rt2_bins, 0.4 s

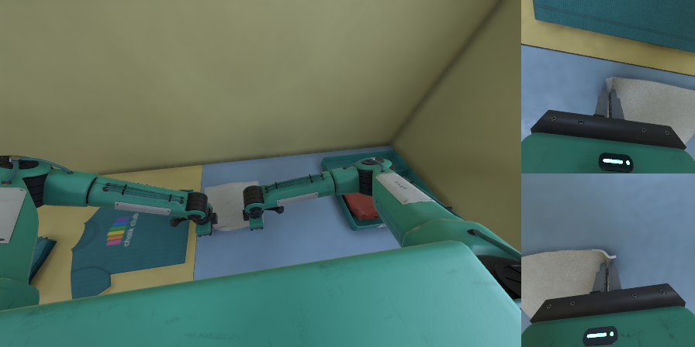R 413 -28 16, 0 0 -100, -100 0 0, 4. L 417 160 15, 1 0 -100, 100 0 1, 4. Base. Head -8 52. Camera 128 -10 727, 61 -8 -79, -14 -99 0

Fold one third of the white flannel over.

0 130 127 133 128 128 128 247 130 128 133 128 129 129 255 128 128 128 128 128
